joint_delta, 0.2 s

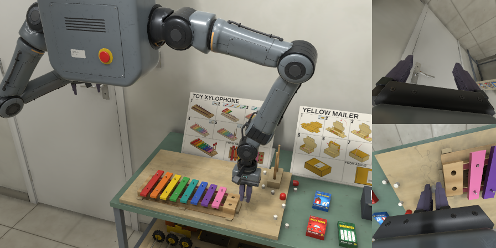R joints 7 82 -85 109 -13 -26 95, 105 -447 82, 0 0 -100, 0 100 0, 13. L joints -26 30 -6 138 32 -90 26, 347 365 313, 39 27 -88, -57 82 0, 94. Torso joints 655. Base. Camera -972 -651 944, 83 33 -46, 36 -93 -3

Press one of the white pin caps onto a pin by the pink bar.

R519466523549440425543487 L500499500500500500499500 B500500500
